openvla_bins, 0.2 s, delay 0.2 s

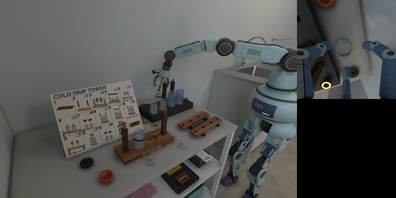R 87 -91 1247, -26 86 44, 17 -41 90, 76, tips 0 -46 147, 40 23 147, -40 23 147. Base. Camera 568, 3 -91 -42

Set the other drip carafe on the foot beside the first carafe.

128 143 135 129 129 127 133 128 130 128 126 127 128 130 127 128 128 128 128
